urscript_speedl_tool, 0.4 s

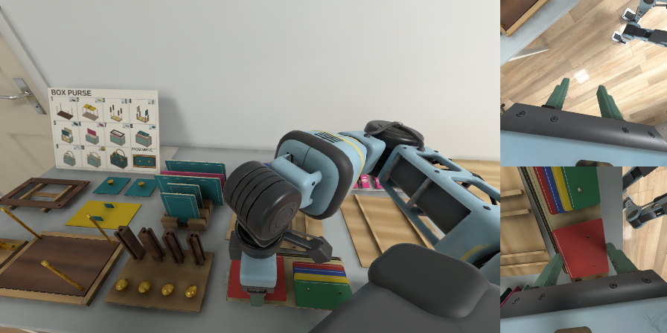R 14 376 154, 0 100 1, -7 1 -100, 79. L -423 255 -71, 0 100 0, 65 0 -76, 52. Base. Camera 467, 0 62 78, 100 0 0

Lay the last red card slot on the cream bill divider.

speedl(in_tool([-0.006, 0.000, 0.010, 0.00, 0.02, 0.04]), a=5) # right
rq_move(77) # right
speedl(in_tool([0.000, 0.000, 0.000, 0.00, 0.00, 0.00]), a=5) # left
rq_move(136) # left
set_base([0.000, 0.000, 0.000])
